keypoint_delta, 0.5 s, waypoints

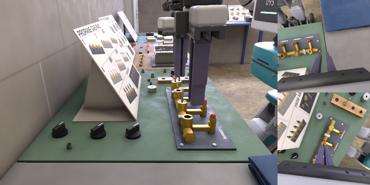R 121 200 654, 0 100 0, 97 0 24, 5. L 108 169 393, 0 100 0, -5 0 -100, 19. Base. Camera 316, -1 37 93, 100 3 0

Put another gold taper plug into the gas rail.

R500520506503500499494501497 L500500500
